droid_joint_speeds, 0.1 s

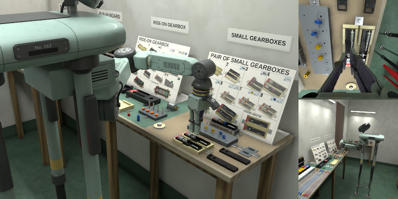R joints -46 99 82 124 77 95 8, 590 -105 58, -3 6 -100, -100 -5 3, 10. Torso joints 610. Base. Camera -261 -836 628, 59 71 -37, 77 -64 -1

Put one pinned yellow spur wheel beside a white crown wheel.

[-0.17, 0.05, -0.15, 0.00, -0.12, 0.09, 0.14, 0.92, 0.000, 0.000, 0.000, 0.00]
